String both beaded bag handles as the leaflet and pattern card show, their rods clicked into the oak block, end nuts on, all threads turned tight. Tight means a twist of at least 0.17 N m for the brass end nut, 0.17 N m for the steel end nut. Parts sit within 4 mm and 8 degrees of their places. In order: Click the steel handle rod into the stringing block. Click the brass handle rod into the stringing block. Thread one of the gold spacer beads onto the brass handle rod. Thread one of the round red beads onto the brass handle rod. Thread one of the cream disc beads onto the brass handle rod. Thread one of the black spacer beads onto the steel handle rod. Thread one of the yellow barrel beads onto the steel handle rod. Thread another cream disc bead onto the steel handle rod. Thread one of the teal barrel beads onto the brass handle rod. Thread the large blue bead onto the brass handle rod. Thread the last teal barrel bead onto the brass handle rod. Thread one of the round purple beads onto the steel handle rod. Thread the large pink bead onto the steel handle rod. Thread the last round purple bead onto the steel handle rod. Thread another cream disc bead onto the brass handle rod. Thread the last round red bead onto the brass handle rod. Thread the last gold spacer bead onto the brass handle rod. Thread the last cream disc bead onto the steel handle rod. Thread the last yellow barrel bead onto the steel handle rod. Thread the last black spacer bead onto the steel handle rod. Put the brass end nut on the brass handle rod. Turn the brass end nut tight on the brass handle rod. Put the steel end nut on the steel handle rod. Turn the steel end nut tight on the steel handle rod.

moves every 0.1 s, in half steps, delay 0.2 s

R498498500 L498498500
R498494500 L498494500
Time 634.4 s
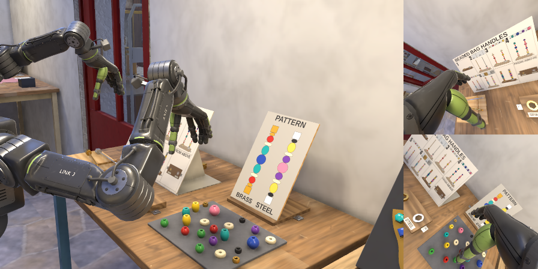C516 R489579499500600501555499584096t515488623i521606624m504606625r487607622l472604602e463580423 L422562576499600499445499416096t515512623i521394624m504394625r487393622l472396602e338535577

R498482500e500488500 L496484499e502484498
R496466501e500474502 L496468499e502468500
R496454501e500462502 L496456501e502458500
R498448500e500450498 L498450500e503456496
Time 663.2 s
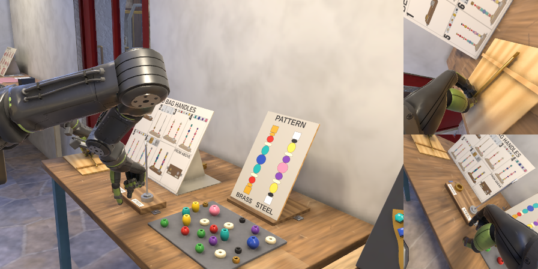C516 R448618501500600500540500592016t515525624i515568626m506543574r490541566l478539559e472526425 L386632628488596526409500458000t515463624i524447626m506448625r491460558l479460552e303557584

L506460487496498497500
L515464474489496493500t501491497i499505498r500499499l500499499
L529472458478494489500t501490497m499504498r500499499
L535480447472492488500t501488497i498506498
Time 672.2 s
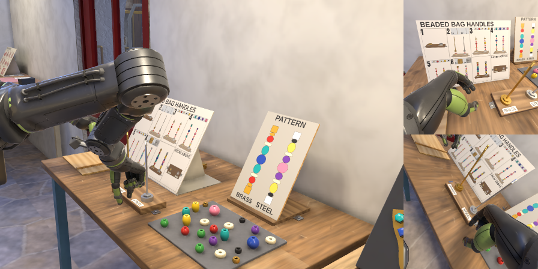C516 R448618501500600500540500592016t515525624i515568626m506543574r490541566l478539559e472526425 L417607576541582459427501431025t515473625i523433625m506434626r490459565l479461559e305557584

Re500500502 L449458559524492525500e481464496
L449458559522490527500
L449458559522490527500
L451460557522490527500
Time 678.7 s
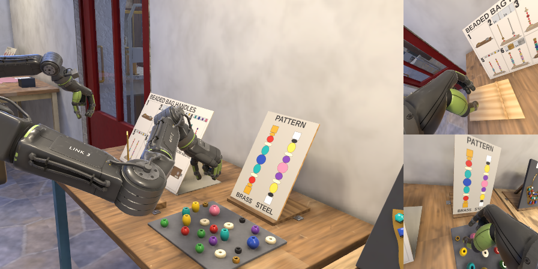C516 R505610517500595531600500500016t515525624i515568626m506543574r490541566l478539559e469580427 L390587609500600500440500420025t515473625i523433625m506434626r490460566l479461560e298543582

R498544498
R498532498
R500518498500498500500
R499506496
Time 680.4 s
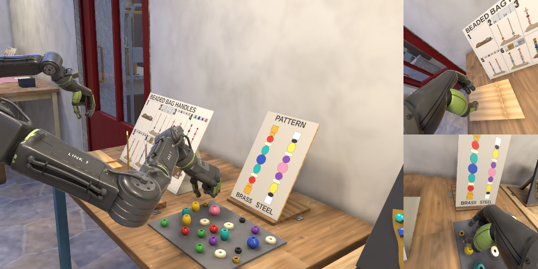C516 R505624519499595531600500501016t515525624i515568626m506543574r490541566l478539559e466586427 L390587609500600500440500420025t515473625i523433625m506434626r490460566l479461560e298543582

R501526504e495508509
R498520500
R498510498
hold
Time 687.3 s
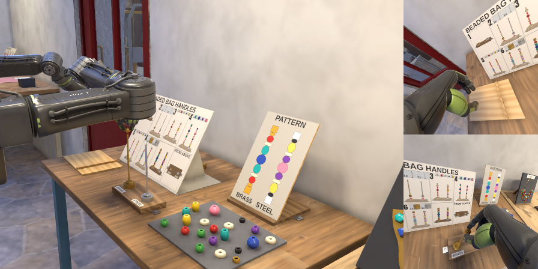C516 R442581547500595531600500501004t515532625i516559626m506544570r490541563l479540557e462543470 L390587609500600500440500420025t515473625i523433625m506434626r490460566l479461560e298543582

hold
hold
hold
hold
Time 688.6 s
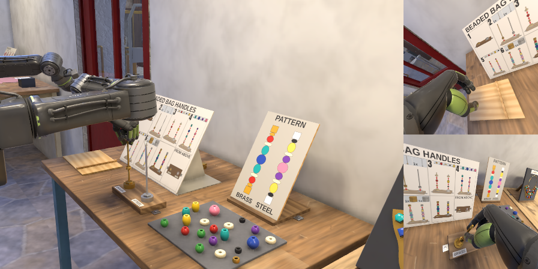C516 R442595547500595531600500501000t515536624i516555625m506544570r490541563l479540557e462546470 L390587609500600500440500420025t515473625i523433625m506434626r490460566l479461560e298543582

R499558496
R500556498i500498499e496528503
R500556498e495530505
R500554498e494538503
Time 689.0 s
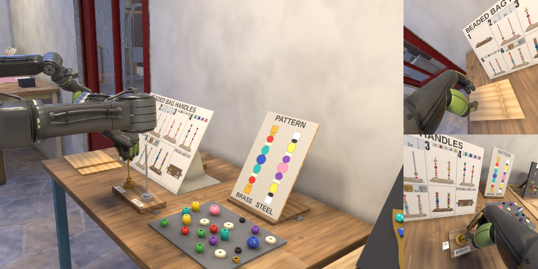C516 R442607547500595531600500501000t515536624i516555625m506544570r490541563l479540557e462552471 L390587609500600500440500420025t515473625i523433625m506434626r490460566l479461560e298543582

R497552496t500502500
R499540496i500499500
R499530496
R500516498
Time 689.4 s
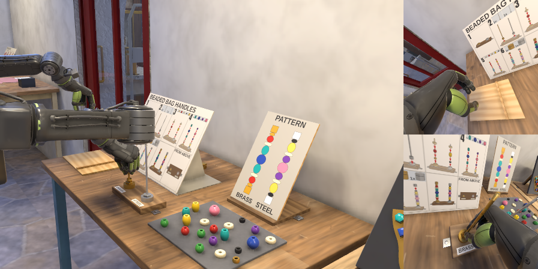C516 R442619547500595531600500501000t515536624i516555625m506544570r490541563l479540557e461559471 L390587609500600500440500420025t515473625i523433625m506434626r490460566l479461560e298542582

hold
L500498498
hold
hold
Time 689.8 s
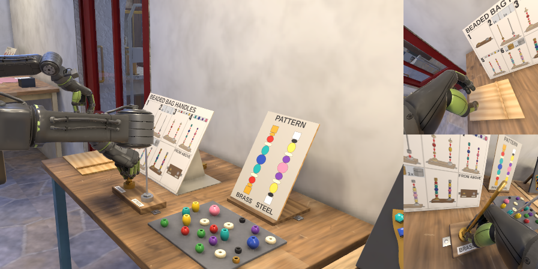C516 R442621547500595531600499501000t515536624i516554625m506544570r490541563l479540557e460562471 L389587609500600500440500420025t515473625i523433625m506434626r490460566l479461560e298542582

hold
R497504496t500501500i500501500
R499502492t500498500i500502500
R500498484t500495500i499504500
R499492464t500488500i499512500m500500501r500500501l500500501
R501484445500498502500t500487500i498519500m500500502r500500502
R502484425500492500500t500491500i499513500m500500502l500500502
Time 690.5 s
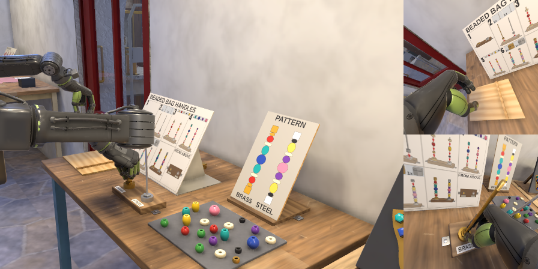C516 R442621545500595531600500501002t515533624i516557625m506544570r490541563l479540557e462562468 L390587609500600500440500420025t515473625i523433625m506434626r490460566l479461560e298542582

R504490407500488500500m500500502r500500502e537486429
R507496398500488500500m500500502l500499501e537486416
R513496397500486500500i500499500l500499501e534488405
R529498401500486502500e528486389
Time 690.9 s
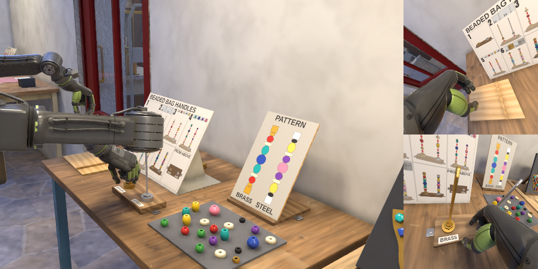C516 R442619530498595531600500507020t515523624i515572625m506544573r490541565l479540558e468560458 L390587609500600500440500420025t515473625i523433625m506434626r490460566l479461560e298542582

R544498407500486502500e522480374
R557498410500486500500e510480361
R561498413500486500500e497478353
R563498413500486500500e480480349
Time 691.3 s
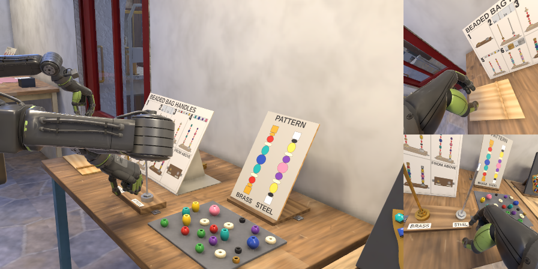C516 R449619509494595531599500517020t515522624i515571625m506544574r490541566l478539559e475557433 L390587609500600500440500420025t515473625i523433625m506434626r490460566l479461560e298542582

R566498417500486500500e465482355
R573498426500486502500e454482369
R578498435500486502500
R588500450500486500500
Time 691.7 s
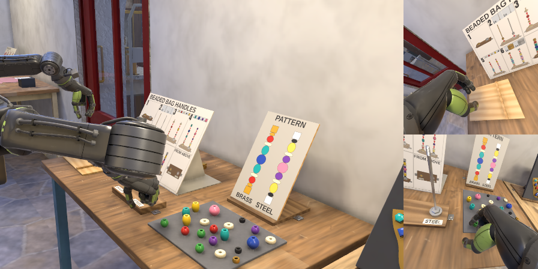C516 R463619490492595530596500528020t515522624i515571625m506544574r490541566l478539559e471552400 L390587609500600500440500420025t515473625i523433625m506434626r490460566l479461560e298542582

R596500463500486498500
R585504475502488500500
R568510481502490500500
R541512489500494498500
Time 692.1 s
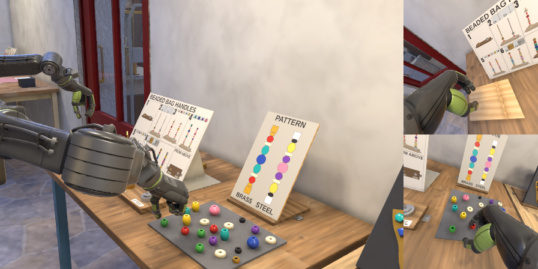C516 R482619479488595528592501538020t515522624i515571625m506544574r490541566l478539559e462550382 L390587609500600500440500420025t515473625i523433625m506434626r490460566l479461560e298542582

R515512494
R502508498
R500502500500500500500
hold
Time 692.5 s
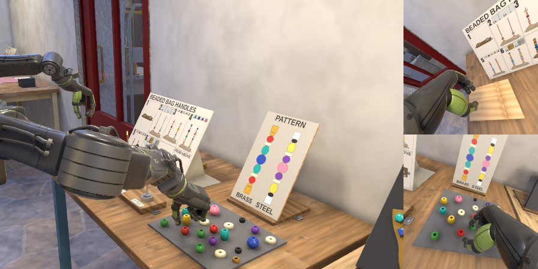C516 R493622476486595528590500543020t515522624i515571625m506544574r490541566l479539559e461551381 L390587609500600500440500420025t515473625i523433625m506434626r490460566l479461560e298542582

R498496500
hold
R496502503
R495508509
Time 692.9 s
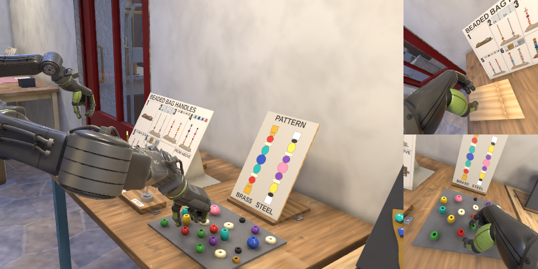C516 R493623476486595528590501543020t515522624i515571625m506544574r490541566l478539559e461551381 L390587609500600500440500420025t515473625i523433625m506434626r490460566l479461560e298542582

R494518513
R494528515
R493528511
R495524505
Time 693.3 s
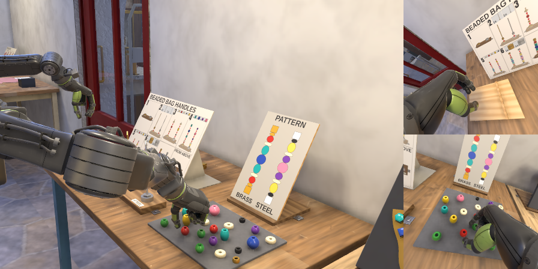C516 R492626479486595528590501543020t515522624i515571625m506544574r490541566l478539559e463551384 L390587609500600500440500420025t515473625i523433625m506434626r490460566l479461560e298542582

R496516501
R498508500
hold
hold
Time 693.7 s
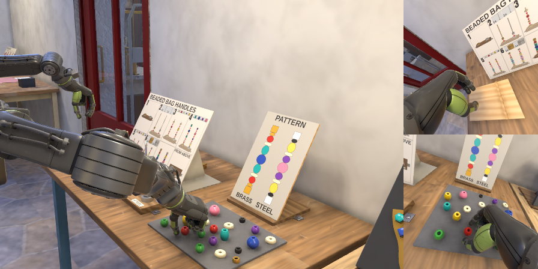C516 R491631480486595528590500543020t515522624i515571625m506544574r490541566l479539559e464553387 L390587609500600500440500420025t515473625i523433625m506434626r490460566l479461560e298542582

R500498498
hold
Rt500505500i500496500
hold
Rt500505500
Rt500504500i500496500
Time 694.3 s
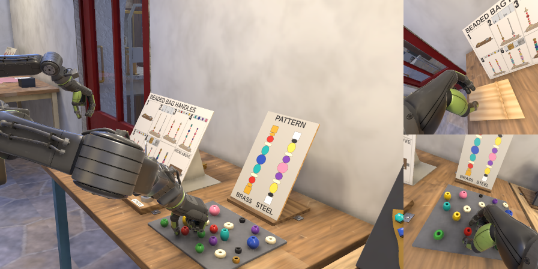C516 R491631480486595528590500543017t515524624i515570625m506544574r490541566l479539559e464553387 L390587609500600500440500420025t515473625i523433625m506434626r490460566l479461560e298542582

Rt500504500
Rt500504500i500496500
Rt500504500i500496500
Rt500504500i500496500
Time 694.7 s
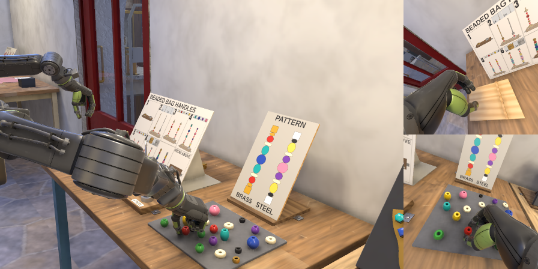C516 R491631480486595528590500543009t515530624i515565625m506544574r490541566l478539559e464553387 L390587609500600500440500420025t515473625i523433625m506434626r490460566l479461560e298542582

Rt500503499i500497499
Rt501508498i501493498m500500498r500500498l500500498
Rt501512496i502488496m500500497r500500497l501500497
Rm500500497
Rt501513496i502488496m500500497r500500497l501501497
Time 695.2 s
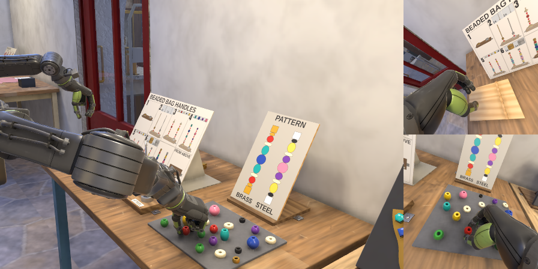C516 R491631480486595528590500543007t515531624i515564625m507544574r490541565l478539559e464553387 L390587609500600500440500420025t515473625i523433625m506434626r490460566l479461560e298542582

Rm500500497r500500497
Rm500500497l500500498
Ri502488497m500500497r500500497l500500498
hold
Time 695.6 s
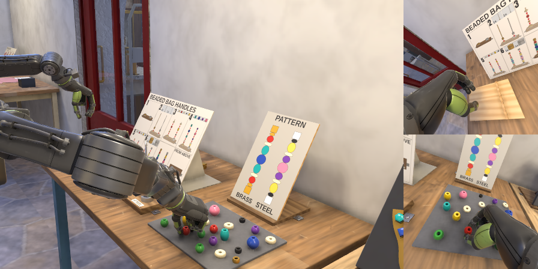C516 R491631480486595528590500543006t515532624i515563625m507544569r490540560l479540555e464553387 L390587609500600500440500420025t515473625i523433625m506434626r490460566l479461560e298542582

Rm500500497r500501497l500501498
hold
Rm500500497l500501498
Rm500501498r499501499
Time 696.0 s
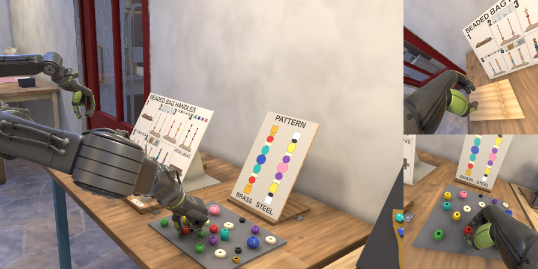C516 R491631480486595528590500543006t515532624i516563625m507544566r490541558l479540552e464553387 L390587609500600500440500420025t515473625i523433625m506434626r490460566l479461560e298542582

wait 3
R496498501
Rr500501499l500501500
hold
hold
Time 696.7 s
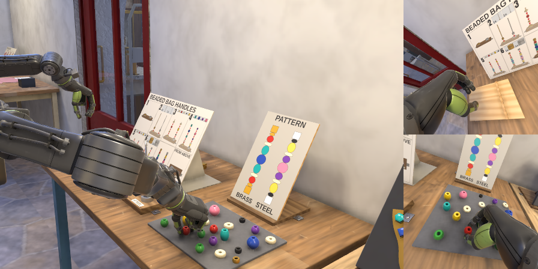C516 R491631480486595528590500543007t515532624i516563625m507545563r490542556l478541551e464553387 L390587609500600500440500420025t515473625i523433625m506434626r490460566l479461560e298542582

R500490498t502511497i501489497
R498480500t502509497i501491497
R493464505t502509498e499486496
R483450512500502500500t501508498i501492498e500484500
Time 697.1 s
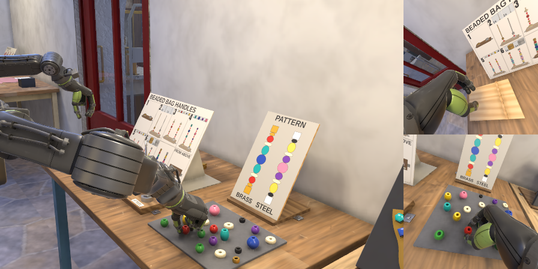C516 R491630480486595528590500543007t515532624i515563625m507545563r490543556l478542551e464553387 L390587609500600500440500420025t515473625i523433625m506434626r490460566l479461560e298542582

R465444529500508500500e508488513
R447444545500512500500t501508498i501493498e518490532
R437442557500512498500t501507498e527488551
R431444560498512500500r500500501e531488566
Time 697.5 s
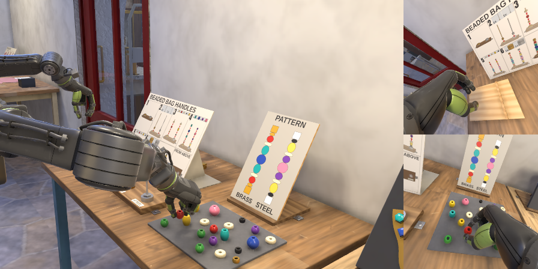C516 R486619485487595529592500539007t516532624i515564625m507545563r490543556l478542551e465550387 L390587609500600500440500420025t515473625i523433625m506434626r490460566l479461560e298542582

R431444562500514500500e531484583
R430444562500514500500e530476593
R431442560500514500500e524470604
R433442557498514500500
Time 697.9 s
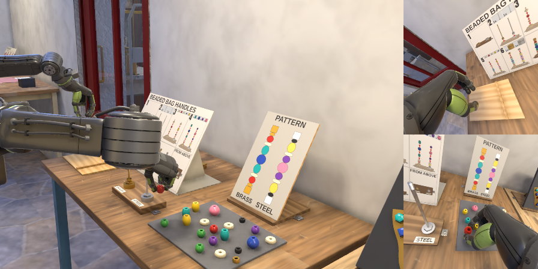C516 R471607498491595530596500529007t516532624i515563625m507545563r490543557l478542551e471547401 L390587609500600500440500420025t515473625i523433625m506434626r490460566l479461560e298542582

R431442560498514500500
R431444562500514500500
R436446563500514500500e486464619
R442444564500514500500t500507498m500500501l501499501e475460614
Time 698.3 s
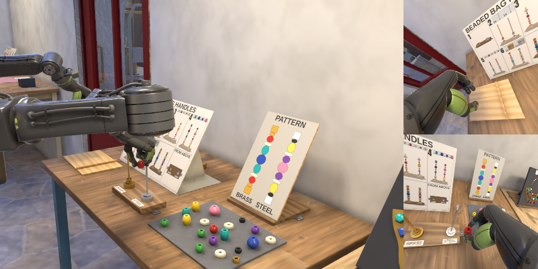C516 R456595512494595530598500518007t516532624i515563625m507545563r490543557l478542551e475541425 L390587609500600500440500420025t515473625i523433625m506434626r490460566l479461560e298542582

R455446573500514500500e468464605
R468448579500514500500e462468596
R478456580500512500500e462476582
R487466568500510500500e466486565
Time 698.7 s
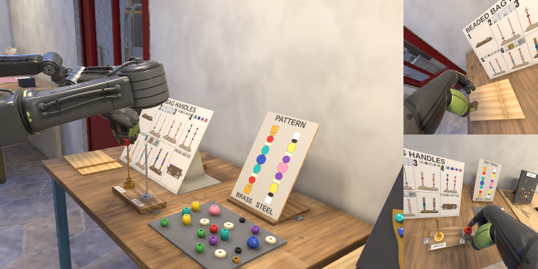C516 R444583528498595531600500507007t515532624i515563625m507545564r490543557l478541552e470532450 L389587609500600500440500420025t515473625i523433625m506434626r490460566l479461560e298542582

R494482547e477494541
R499492524502502500500
R501498508
hold
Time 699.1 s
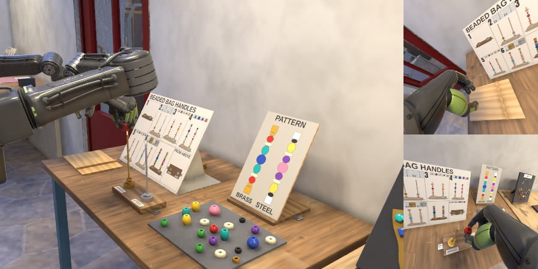C516 R442577541499595530600501501007t515532624i515563625m507545564r490543557l478541552e462529465 L389587609500600500440500420025t515473625i523433625m506434626r490460566l479461560e298542582

hold
R499498496
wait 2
R501498496
hold
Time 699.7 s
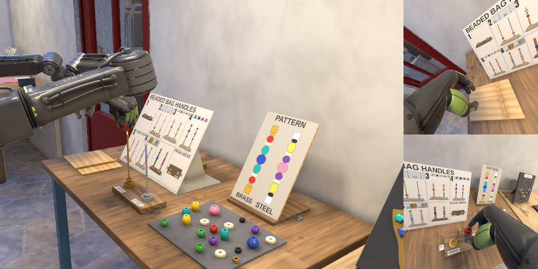C516 R442577542499595531600500501007t515532624i515563625m507545564r490543557l478541552e462529466 L390587609500600500440500420025t515473625i523433625m506434626r490460566l479461560e298542582

R501498496
hold
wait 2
R499498508
R498498518
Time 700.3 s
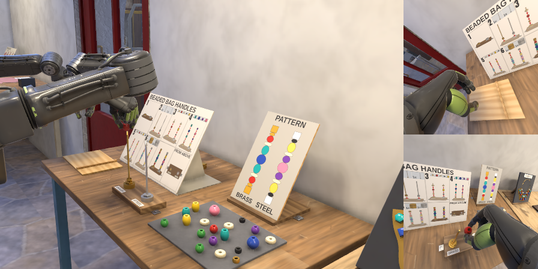C516 R442577542499595531600500501007t515532624i515563625m507545564r490543557l478541552e462529465 L390587609500600500440500420025t515473625i523433625m506434626r490460566l479461560e298542582

R499498520
R498500516
R499504510
R500506502
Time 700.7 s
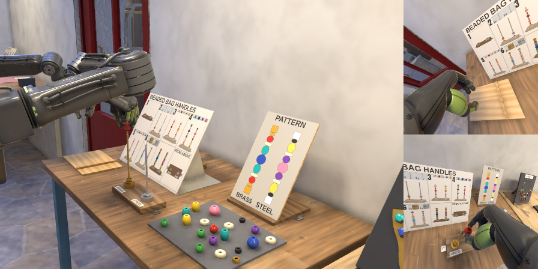C516 R442577546499595531600500501007t515532624i515563625m507545564r490543557l478541552e461529468 L390587609500600500440500420025t515473625i523433625m506434626r490460566l479461560e298542582

R500506498
R499508496
R499510496
R500508498
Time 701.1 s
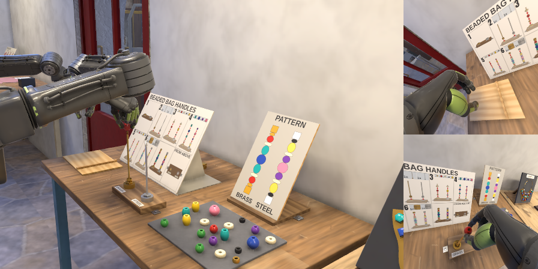C516 R442579547499595531600500501007t515532624i515563625m507545564r490543557l478541552e460530469 L390587609500600500440500420025t515473625i523433625m506434626r490460566l479461560e298542582

R500504498
hold
hold
hold
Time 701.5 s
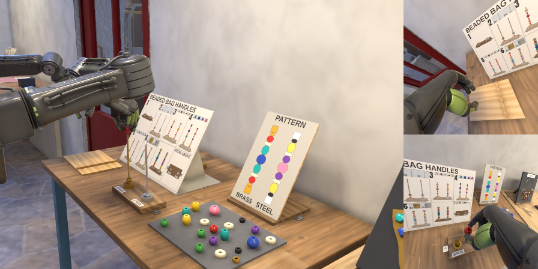C516 R442581547499595531600500501007t515532624i515563625m507545564r490543557l478541552e460531469 L390587609500600500440500420025t515473625i523433625m506434626r490460566l479461560e298542582

R499510496
R499526496
R500548498
R500566498e501530508
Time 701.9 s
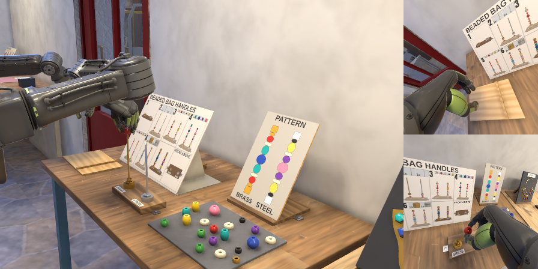C516 R441583547499595531600500501007t515532624i515563625m507545564r490543557l478541552e460532469 L390587609500600500440500420025t515473625i523433625m506434626r490460566l479461560e298542582

R499578496e499536510
R499580496e499544510
R499582496e497546510
R499580496
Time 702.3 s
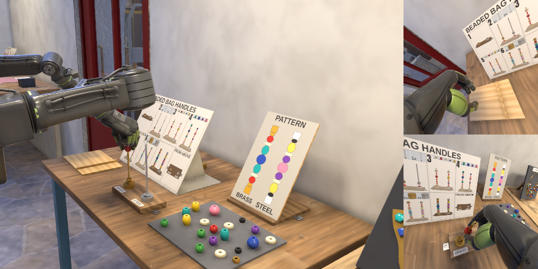C516 R442599547499595531600500501007t515532624i515563625m507545564r490543557l478541552e461539471 L390587609500600500440500420025t515473625i523433625m506434626r490460566l479461560e298542582

R499568496
R499554496
R500534498
R500518498
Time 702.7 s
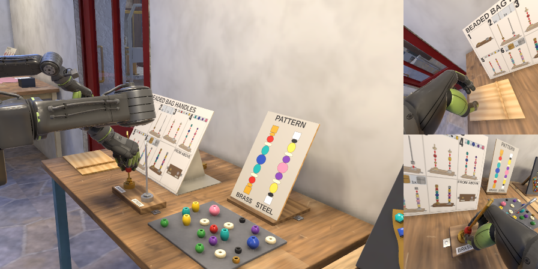C516 R442615547499595531600500501007t515532624i515563625m507545564r490543557l478541552e460549473 L390587609500600500440500420025t515473625i523433625m506434626r490460566l479461560e298543582

hold
hold
hold
Rt500503499i500497499
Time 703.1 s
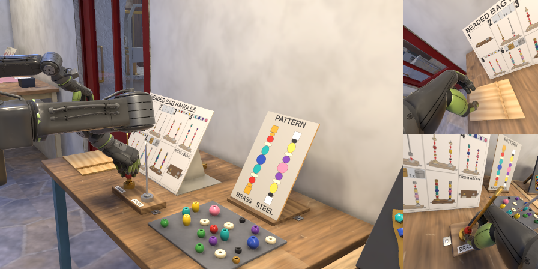C516 R441619547499595531600500501007t515532624i515563625m507545564r490543557l478541552e460552473 L390587609500600500440500420025t515473625i523433625m506434626r490460566l479461560e298543582

R499496496t500499500i500499500
R501494490t500498500i500502500
R500492482t500496500i500504500
R499488466500498500500t500489500i500510500m500500502r500500502l500499502e514484482
R501484447500496500500i500508500m500499505r500498503 Le500494500
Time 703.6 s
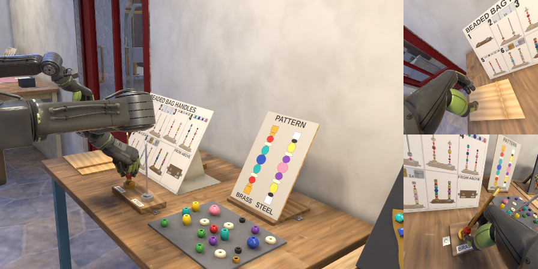C516 R442619546499595531600500501010t515530624i515565625m507545564r490543557l478541552e460552473 L390587609500600500440500420025t515473625i523433625m506434626r490460566l479461560e298543582

R504488425500492500500t500494500m499500506r500497504l500499505
R508494406500488500500m499500506r500499503
R513502399500484500500m500499505r500500502
R522500404500482500500r500500502l500500502
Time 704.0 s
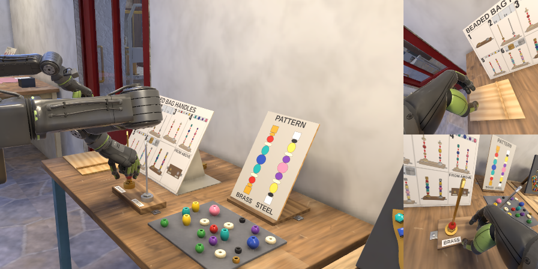C516 R442617530498595531600500507024t515520624i515574625m506544570r490540561l478540556e467548460 L390587609500600500440500420025t515473625i523433625m506434626r490460566l479461560e298542582

R546500421500482502500m500500502r500500502e530488389
R570502438500484502500r500500502e523480382
R588502450500484500500r500500502l501500501
R597500455500482500500r500500502
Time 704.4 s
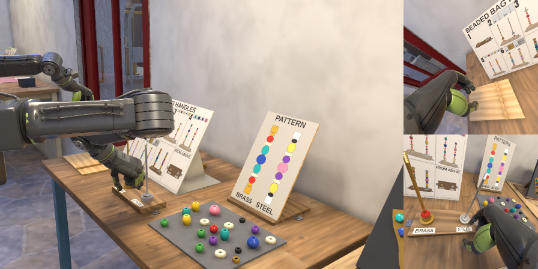C516 R450617514494595531598500519024t515520624i515574625m506543574r490540563l478540558e473547443 L390587609500600500440500420025t515473625i523433625m506434626r490460566l479461560e298542582

R599504455500482500500
R597500457500484500500r500500501l500499501e488490407
R599500457500484500500e484492421
R599500457502482500500e482500426
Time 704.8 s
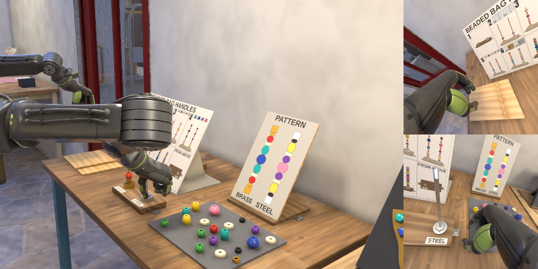C516 R471618505490595529595500532024t515520624i515574625m506544574r490540566l479540559e474545417 L390587609500600500440500420025t515473625i523433625m506434626r490460566l479461560e298542582

R599502457502482500500e482510440 Le504500501
R597502457500484500500
R582508463500486500500e490508473
R567510473502488498500e497510490
